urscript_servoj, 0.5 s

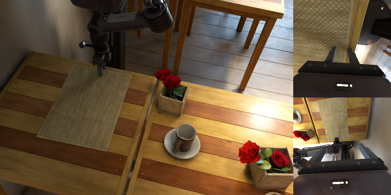R joints 170 -9 -145 73 -16 94 -160, 441 23 1318, 0 0 -100, 0 -100 0, 110. L joints 92 28 -117 127 -67 -16 97, 304 92 803, 3 0 -100, -100 -3 -3, 39. Torso joints 696. Camera 1345 499 1892, -65 -11 -76, -23 97 6
servoj([2.9683, -0.1484, -2.5309, 1.2793, -0.2786, 1.6376, -2.7941]) # right
rq_move(0) # right
servoj([1.6086, 0.4908, -2.0496, 2.2083, -1.1747, -0.2733, 1.6934]) # left
rq_move(164) # left
set_torso([0.696])

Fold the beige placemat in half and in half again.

servoj([2.9673, -0.1492, -2.5317, 1.2771, -0.2781, 1.6390, -2.7942]) # right
servoj([1.6086, 0.4903, -2.0514, 2.1840, -1.1743, -0.2756, 1.6782]) # left
rq_move(235) # left
